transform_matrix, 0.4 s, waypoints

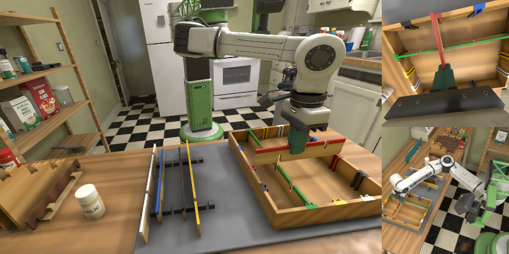R 933 19 965, 0 0 -100, -99 11 0, 4. Base. Camera 1243 -296 1247, -87 14 -47, 20 98 -8
matrix: -0.106 -0.994 0.000 0.933 -0.994 0.106 0.003 0.019 -0.003 0.000 -1.000 0.965; gripper: 0.004
base: 0.000 0.000 0.000

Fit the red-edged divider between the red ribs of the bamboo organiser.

matrix: -0.104 -0.995 -0.001 0.932 -0.995 0.104 0.002 0.018 -0.002 0.001 -1.000 0.958; gripper: 0.000
